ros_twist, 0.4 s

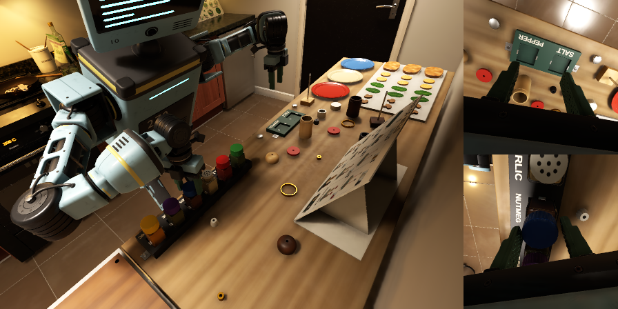R 382 -174 942, -1 0 -100, 95 32 -1, 53. L 344 378 1041, 1 0 -100, -9 100 0, 58. Base. Camera 843 -455 1479, -53 56 -64, 77 62 -10

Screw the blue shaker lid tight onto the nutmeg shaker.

right_twist: {linear: {x: 0.000, y: 0.000, z: 0.000}, angular: {x: 0.00, y: 0.02, z: 1.97}}
right_gripper: {position: 0.053}
left_twist: {linear: {x: 0.000, y: 0.000, z: 0.000}, angular: {x: 0.00, y: 0.00, z: 0.00}}
left_gripper: {position: 0.058}
cmd_vel: {linear: {x: 0.000, y: 0.000}, angular: {z: 0.000}}
